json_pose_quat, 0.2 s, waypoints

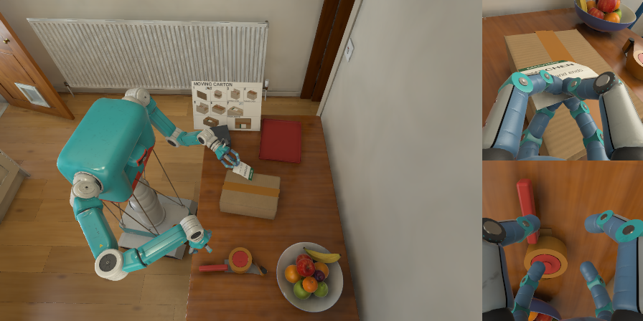R 514 -325 930, 7 3 -100, 51 86 6, 59, tips 0 -37 123, 36 0 123, 0 36 123, -36 0 123. L 586 88 951, 84 -46 -30, -6 -61 79, 0, tips 0 7 118, 8 0 118, 0 -6 117, -6 0 117. Base. Camera 731 -660 2129, -9 55 -83, 98 18 1
{"right": {"position": [0.514, -0.325, 0.930], "rotation": [0.030, 0.264, 0.964, 0.024], "gripper": 0.059, "thumb": [0.000, -0.037, 0.123], "index": [0.036, 0.000, 0.123], "middle": [0.000, 0.036, 0.123], "ring": [-0.036, 0.000, 0.123]}, "left": {"position": [0.586, 0.088, 0.951], "rotation": [0.400, 0.783, 0.187, 0.438], "gripper": 0.000, "thumb": [0.000, 0.007, 0.118], "index": [0.008, 0.000, 0.118], "middle": [0.000, -0.006, 0.117], "ring": [-0.006, 0.000, 0.117]}, "base": [0.000, 0.000, 0.000]}

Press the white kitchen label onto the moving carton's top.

{"right": {"index": [0.037, 0.000, 0.123]}, "left": {"thumb": [0.000, -0.006, 0.109], "index": [-0.012, 0.000, 0.102], "middle": [0.000, 0.012, 0.103], "ring": [0.012, 0.000, 0.103]}, "base": [0.039, 0.000, 0.000]}
